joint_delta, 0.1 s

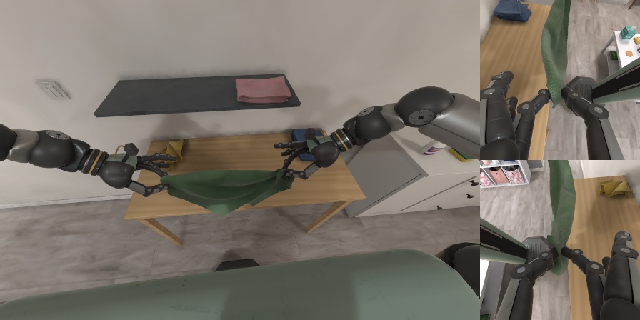R joints 74 81 -67 131 -59 30 150, 392 -185 356, 0 70 -71, 100 0 0, 1, tips 0 -10 146, 23 88 141, 0 9 148, -23 78 145. L joints 112 83 -108 133 -52 31 152, 384 187 356, 0 -70 -71, -100 -1 1, 0, tips 0 10 146, 23 -78 145, 0 -8 148, -23 -78 145. Torso joints 825. Base. Head -6 52. Camera 128 -8 765, 61 -6 -79, -10 -99 0

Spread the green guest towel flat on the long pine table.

R492505496504507494496499t500528484i500501499m500459471r500500500 L492502497503505492495501t500471483i500500500m500541471r500500500 B500500500 E500499
